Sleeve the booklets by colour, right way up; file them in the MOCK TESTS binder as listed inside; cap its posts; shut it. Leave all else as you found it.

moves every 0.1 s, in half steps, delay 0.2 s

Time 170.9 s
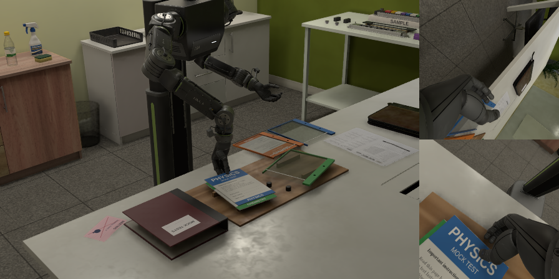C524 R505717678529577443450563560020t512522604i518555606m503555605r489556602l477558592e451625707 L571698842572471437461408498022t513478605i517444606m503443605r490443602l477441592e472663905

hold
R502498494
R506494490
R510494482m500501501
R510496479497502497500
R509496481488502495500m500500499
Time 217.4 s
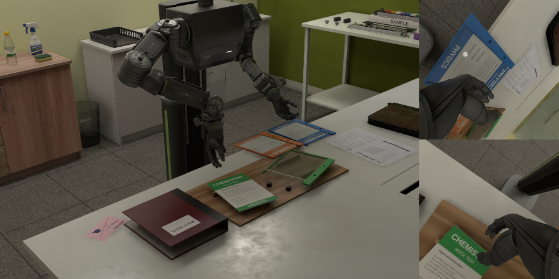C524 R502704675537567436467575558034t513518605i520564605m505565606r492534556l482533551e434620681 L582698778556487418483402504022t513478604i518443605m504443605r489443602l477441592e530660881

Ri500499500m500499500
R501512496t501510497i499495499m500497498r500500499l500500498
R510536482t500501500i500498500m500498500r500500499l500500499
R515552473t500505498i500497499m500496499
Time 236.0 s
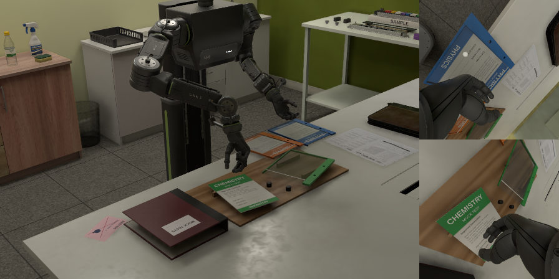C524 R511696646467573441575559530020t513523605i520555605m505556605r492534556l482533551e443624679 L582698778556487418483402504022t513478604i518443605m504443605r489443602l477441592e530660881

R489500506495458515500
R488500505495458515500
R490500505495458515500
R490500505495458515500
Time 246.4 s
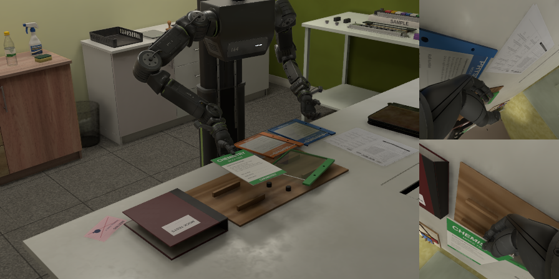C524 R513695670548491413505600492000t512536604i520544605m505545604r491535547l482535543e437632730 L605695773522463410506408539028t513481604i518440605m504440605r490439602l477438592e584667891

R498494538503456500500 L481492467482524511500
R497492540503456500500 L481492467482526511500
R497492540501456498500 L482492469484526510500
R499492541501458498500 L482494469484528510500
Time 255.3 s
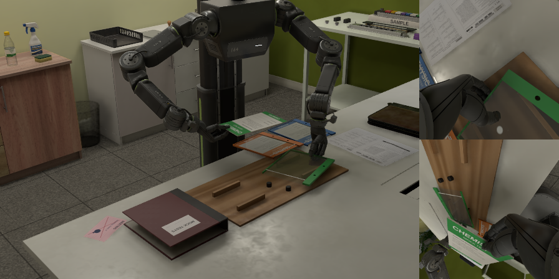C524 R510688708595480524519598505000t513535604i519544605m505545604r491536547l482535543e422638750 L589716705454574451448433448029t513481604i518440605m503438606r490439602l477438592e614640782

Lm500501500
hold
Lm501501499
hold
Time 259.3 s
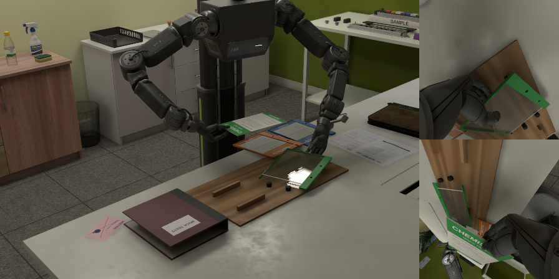C524 R510688708595480524519598505000t513535604i520544605m505545604r491536547l482535543e422638750 L588711703436518426488402487028t513481604i518440605m504440605r490439602l477438592e625652802

Lt500495500i499504500m500504500r500504500l500505500
Lm500504500
Lt500496500i500504500m500504500r500504500l500505500
Lt500496500i500504500m500504500r500504500l500505500
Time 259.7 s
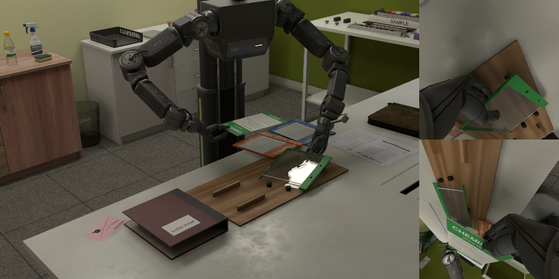C524 R510688708595480524519598505000t513535604i520544605m505545604r491536547l482535543e422638750 L588711703435518426489402486023t513478604i517442605m504442605r490442602l477442592e625652802

Li500504500m500504500r500504500l500505500
Lt500496500i500504500m500505500r500504500l500505500
Lt499496500i500504500m500505500r500504500l500505500
Lt499496500i500504500m500505500r500504500l500505500
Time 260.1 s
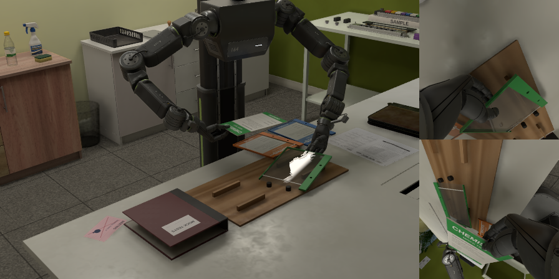C524 R510688708595480524519598505000t513535604i520544605m505545604r491536547l482535543e422638750 L588711703435518426489402486013t513473604i517448605m504448605r490447602l477448592e625652802

Lt500496500i500504500m500505500r500504500l500505500
Lt500496500i500504500m500505500r500504500l500505500
Lt500498500i500505500m500500499r500504500
Li500502500m500502499r500505500
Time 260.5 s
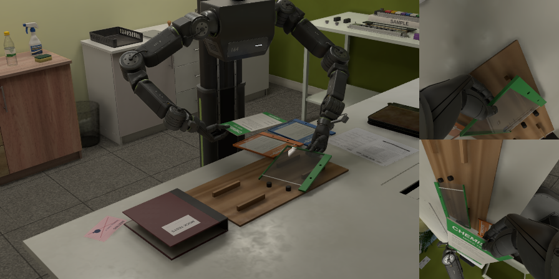C524 R510688708595480524519598505000t513535604i520544605m505545604r491536547l482535543e422638750 L588711703435518426489402486005t512470605i517451605m504452606r490452602l477454592e625652802

Lt502481492i500508496m500506497r500505499
Lt505465480i499516491m500510495r500504498
Lt508457469i499522487m501513493r501506497
Lt506459471i497523487
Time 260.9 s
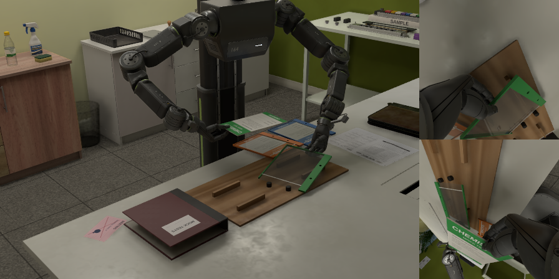C524 R510688708595480524519598505000t513535604i520544605m505545604r491536547l482535543e422638750 L588711703435518426489402486002t513468604i518453605m503454605r490455602l477456592e625652802

hold
Lt505461472i498525486
hold
hold
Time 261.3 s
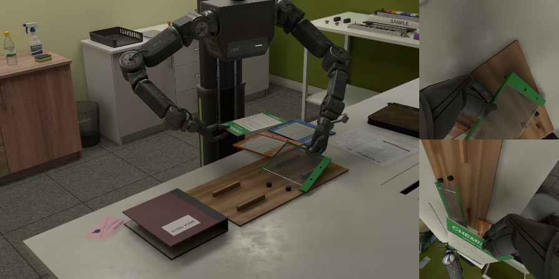C524 R510688708595480524519598505000t513535604i520544605m505545604r491536547l482535543e422638750 L588711703435518426489402486000t514466604i518452605m501455604r490456602l477456592e625652802

L509498511
L520500520
L527500526
L529502528
L529502528t504461473i498526486m503513493
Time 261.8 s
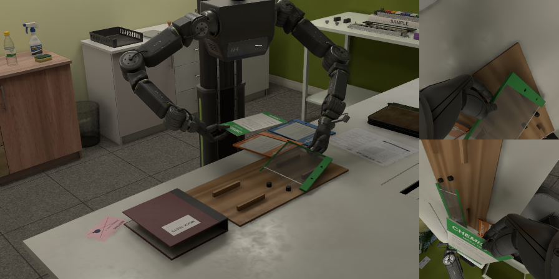C524 R510688708595480524519598505000t513535604i520544605m505545604r491536547l482535543e422638750 L590711705435518426489402486000t514466604i518452605m501455604r490456602l477456592e626652803

L530502526
L529502525
L529502525t503462473i498526485m499512493
L527504526
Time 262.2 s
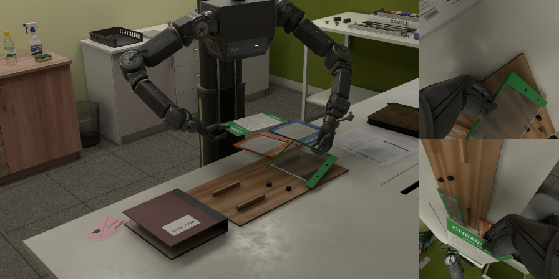C524 R510688708595480524519598505000t513535604i520544605m505545604r491536547l482535543e422638750 L596712710435518426489402486000t515466604i518452605m506454605r490456601l477456592e629652809

L529506528
L528506529
L527504526
L518502519
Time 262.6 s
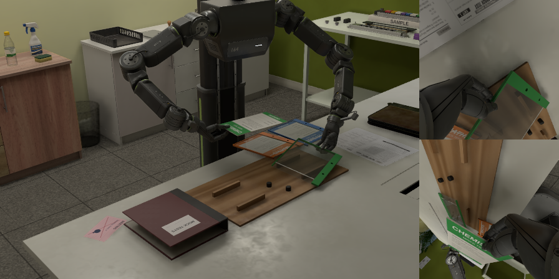C524 R510688708595480524519598505000t513535604i520544605m505545604r491536547l482535543e422638750 L600713713435518426489402487000t515466604i518452605m507454605r490456601l477456592e631652812

hold
hold
hold
L500498503497502495500
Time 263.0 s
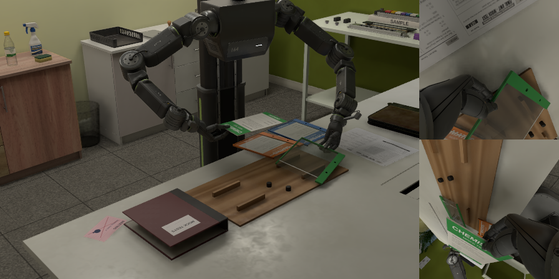C524 R510688708595480524519598505000t513535604i520544605m505545604r491536547l482535543e422638750 L603713716435517426489402487000t515466604i518452605m507454605r490456601l477456592e632652815

L500498503495502488500
L500496503496504483500
L499496502496504483500t500470483i498520490m497511495r500503499
Rm498481488 L499496502498502487500t499489496i499507498m499503499r500501500
Lt500501500i500499500m501500500r500499500l500499500
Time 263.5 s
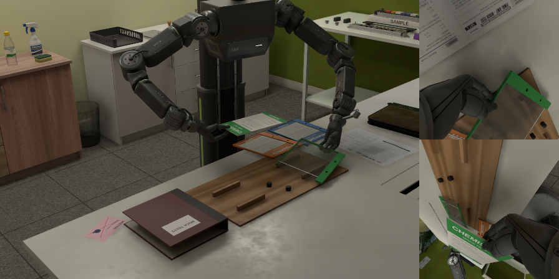C524 R510688708595480524519598505000t513535604i520544605m505545604r491536547l482535543e422638750 L603713716436520426483402489000t515466604i518452605m507454605r490456601l477456592e633651815

Lt500501500m501499500l500498500
Lt500501499i500499499m501498499r500498499l500497500
Lt500501499i500498499m501498499r500498500l500497500
Lt499506500i500495500m501494500r500492500l500495500
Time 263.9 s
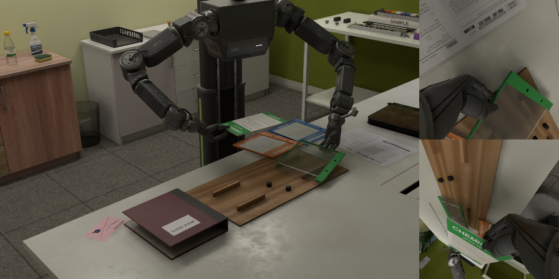C524 R510688708595480524519598505000t513535604i520544605m505545604r491536547l482535543e422638750 L603713716436523426477403490004t515468604i518450606m507452606r490455602l477456592e634650815

Lt498512501i499491500m499491500r500491500l500488500
Lt498509501i499494500m498493500r500491500
Lm497496500l500492500
Lr500497500
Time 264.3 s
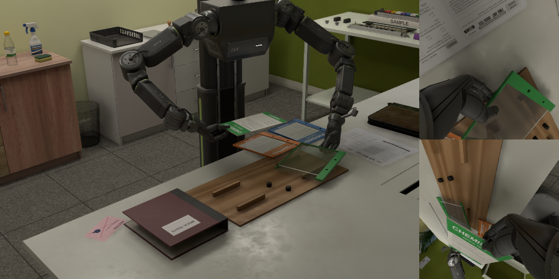C524 R510688708595480524519598505000t513535604i520544605m505545604r491536547l482535543e422638750 L603713716436523426477403490016t514474604i518445605m508446605r490448602l477449592e634650815

Li500501500m498500500
hold
L500502500508500494500
L498504499516500488500l499499500
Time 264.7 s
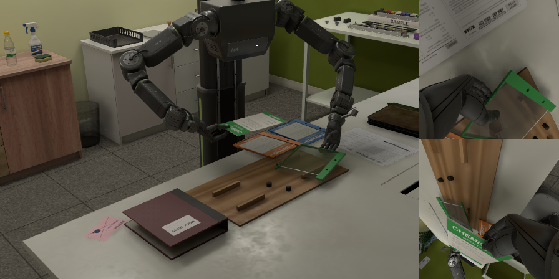C524 R510688708595480524519598505000t513535604i520544605m505545604r491536547l482535543e422638750 L603713716436523426477403490024t513479604i518441605m504442605r490442602l478441592e634650815

L497504497522500484500i500501500
L497504497524500481500i500502500
L497502497524498481500
L497502497521498481500
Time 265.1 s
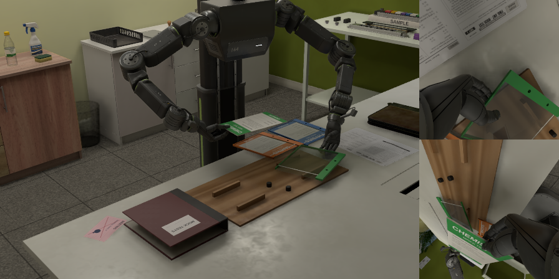C524 R510688708595480524519598505000t513535604i520544605m505545604r491536547l482535543e422638750 L602714716437532429472406483024t513479604i518442605m504442605r490442602l477440592e633648812

L500502500515498486500
hold
Li500499500
L500498503i500499500
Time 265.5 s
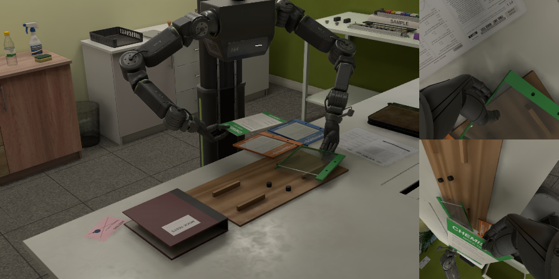C524 R510688708595480524519598505000t513535604i520544605m505545604r491536547l482535543e422638750 L602715715442547433463412470024t513479604i518443605m504442605r490442602l477440592e632645806

hold
hold
L495500506499496502500
L489500509499492502500
L486502507497490500500
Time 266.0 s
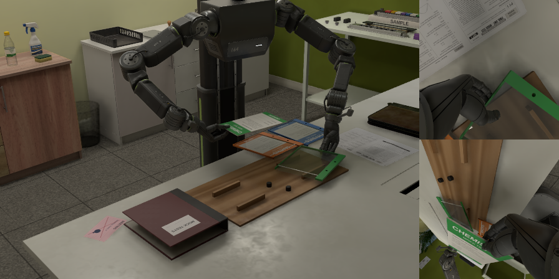C524 R510688708595480524519598505000t513535604i520544605m505545604r491536547l482535543e422638750 L602715715443548433462413469024t513479604i518442605m504442605r490442602l477440592e632645805

L484500500497492500500
L485500493
L486498488
L492498491
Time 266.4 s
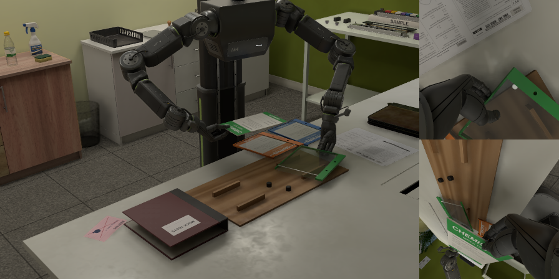C524 R510687708595480524519598505000t513535604i520544605m505545604r491536547l482535543e422638750 L600716715446547430464412469024t513479604i518442605m504442605r490442602l477440592e632646806

L495498496
hold
hold
L502494504492500509500e506498508
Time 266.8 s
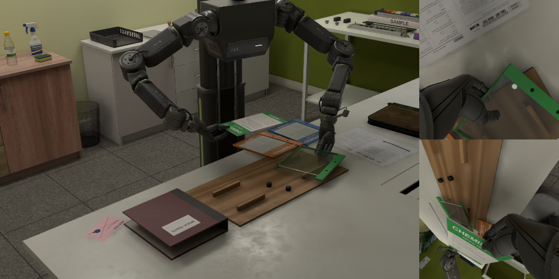C524 R510688708595480524519598505000t513535604i520544605m505545604r491536547l482535543e422638750 L598716713447547430464412468024t513479604i518442605m504442605r490442602l477440592e631646804

L502490504484498518500
L503486505479498524500
L503488505478496528500
L506490505479496530500
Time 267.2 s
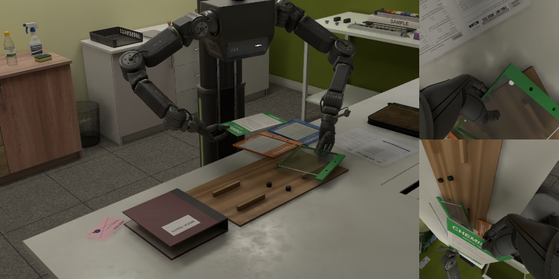C524 R510688708595480524519598505000t513535604i520544605m505545604r491536547l482535543e422638750 L598714713444540427470408473024t513479604i518442605m504442605r490442602l477440592e631646806

L506492505481496528500
L505494504486498519500
hold
hold
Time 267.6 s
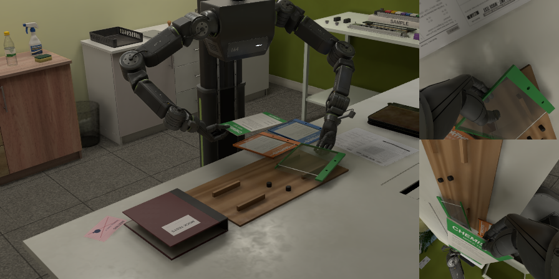C524 R510688708595480524519598505000t513535604i520544605m505545604r491536547l482535543e422638750 L599712714441521422487402484024t513479604i518442605m504442605r490442602l477440592e633650812

L502498501499500502500t500497500i500503500m500503500r500502500l500503500
Lt500495500i500506500m500505500r500504500l500505500
Lm500505500r500504500l500505500
Lt499496500i500506500m500505500r500504500l500506500
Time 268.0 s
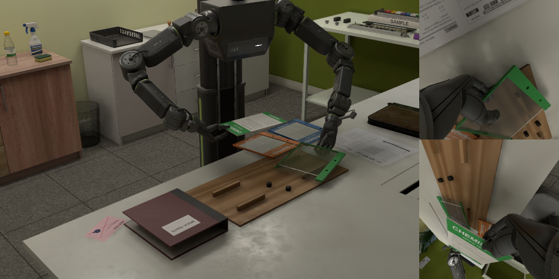C524 R510688708595480524519598505000t513535604i520544605m505545604r491536547l482535543e422638750 L599712714440517422489402486022t513478604i518443606m504444605r490443602l477441592e632651813

Lt499496500i500501500m500505500r500504500l500506500
Lt500496500m500506500r500504500l500506500
Lt500496500m500506500r500504500l500506500
Lt500495500m500500499r500504500l500506500
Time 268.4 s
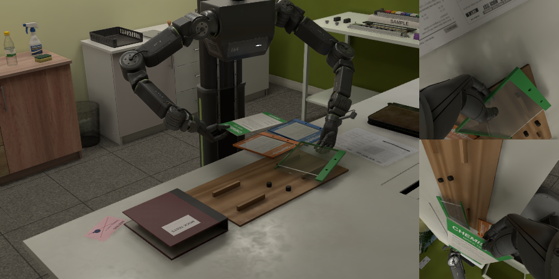C524 R510688708595480524519598505000t513535604i520544605m505545604r491536547l482535543e422638750 L599712714440517422490401486011t512472605i518448606m504449606r490448602l477449592e632651813

Lt500495500r500504500
Lt500495500r500504500
Lt500495500r500504500
Lt502484493i499511496m500505498r500502500l500498500
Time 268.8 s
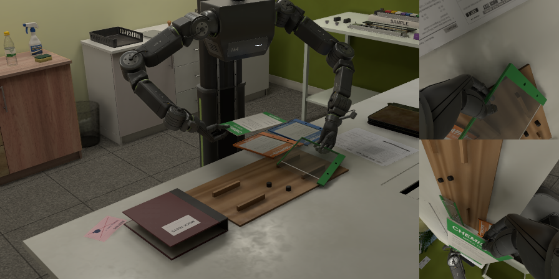C524 R510688708595480524519598505000t513535604i520544605m505545604r491536547l482535543e422638750 L599712714440517422490402486006t513467605i518447606m504450605r490453602l477455592e632651813

Lt504469481i499520492m500510496r500505498
Lt507461469i499526487m500514493r501508496
Lt506462471i499525488
hold
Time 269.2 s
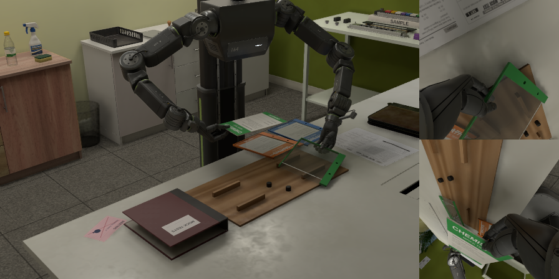C524 R510688708595480524519598505000t513535604i520544605m505545604r491536547l482535543e422638750 L599712714440517422490401486000t514463603i518449605m502452605r489455602l477454592e632651813

Lt504464473i499526487m503512494r501506497
Li499527486l500501500
hold
hold
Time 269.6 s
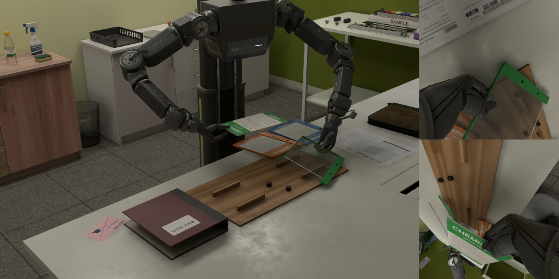C524 R510688708595480524519598505000t513535604i520544605m505545604r491536547l482535543e422638750 L599712714440517422490401486000t515462603i517448606m501453604r490456602l477454592e632651813

L500480503494504489500
L500462503486508480500
L502446504480510472500t502465474
L505442507478512470500
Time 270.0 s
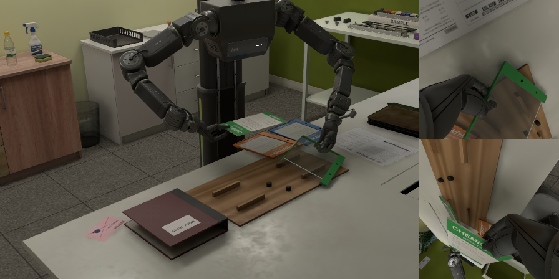C524 R510688708595480524519598505000t513535604i520544605m505545604r491536547l482535543e422638750 L599711714440518422486402488000t515462603i518448606m502453604r490457601l477454592e633651813

L511442512478512470500r500502499
L517446517478512470500
L521448521480512472500
L521450521478512473500
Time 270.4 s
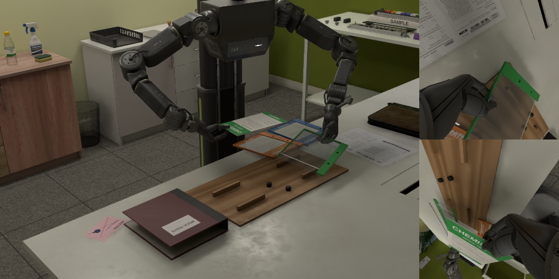C524 R510688708595480524519598505000t513535604i520544605m505545604r491536547l482535543e422638750 L601700715438520424466406504000t516463603i518448605m502454604r490458601l477454592e638645818

L515464516485508481500t500464474r500503499
L508480509
hold
hold
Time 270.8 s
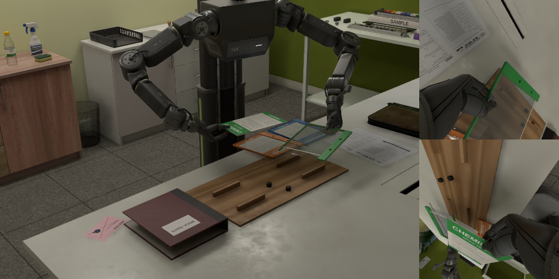C524 R510687708595480524519598505000t513535604i520544605m505545604r491536547l482535543e422638750 L604694718436521426455412514000t515463603i518448605m502453604r490458601l477454592e641642822

hold
R524486478495500503500 L523496531504506501500
R547476456489498509500 L548496560510514504500
R564466439487498512500t508538472i494478487m499482489 L568496580509520508500t499464474i499527486m502512494r501504499
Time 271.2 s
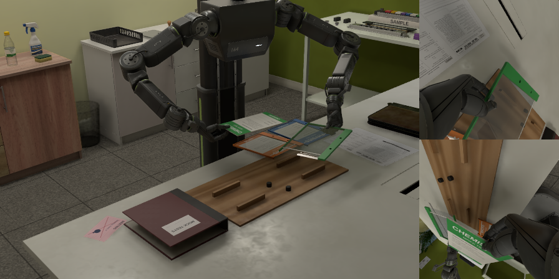C524 R511687707595481524519598505000t513535604i520544605m505545604r491536547l482535543e422639750 L605693719436521426454412514000t515463603i518448605m502453604r489458601l477454592e642641824

R569464436485498514500 L574498586504524511500
R569464433485500514500 L573500584494526510500
R565466437485500514500 L568498583484526510500m504512493r500501499
R544476459m500483490 L562500578475524510500
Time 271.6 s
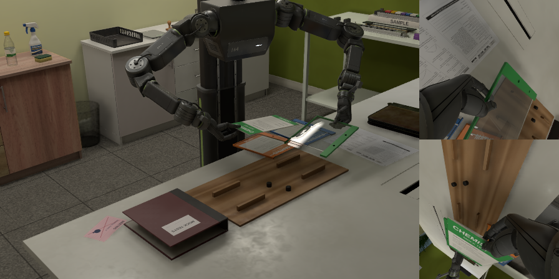C524 R521683697596489527512599498000t513535604i520544605m504545604r491536547l482535543e428642744 L615693732427522435460410515000t514463603i516448605m501454604r490458601l477454592e646635832

R523486480 L556498570472522508500
R505494497499500502500 L537496546478514504500t499464474r501503499
L519496524
hold
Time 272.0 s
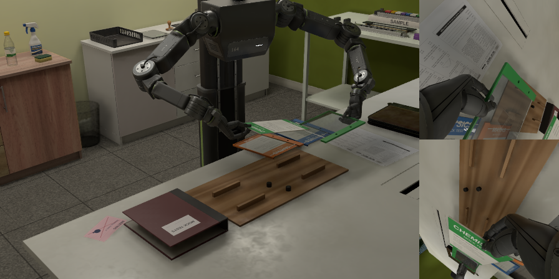C524 R528679690596496527506600493000t513535604i520544605m504545604r491536547l482535543e436644738 L626693745418510444467411532000t514463603i516448605m501454604r490458601l477454592e645637845

hold
hold
Lt498464474i500528486m504513493r500502499
hold
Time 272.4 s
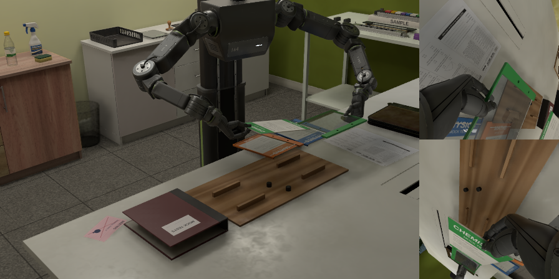C524 R528679690596496528506600492000t513535604i520544605m504545604r491536547l482535543e436644738 L627693746417508445468412535000t514463603i516448605m501454604r490458601l477454592e645638847

R497498503 L496498502
R496498502
hold
hold
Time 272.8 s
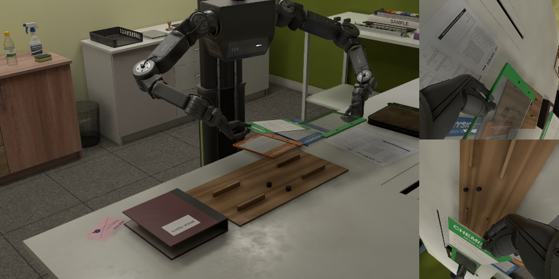C524 R528679690596496528506600492000t513535604i520544605m504545604r491536547l482535543e436644738 L627693746417508445468412535000t513464603i516448605m501454604r490458601l477454592e645638847

hold
hold
B500496501
B500489503
Rt507538473 B500480504
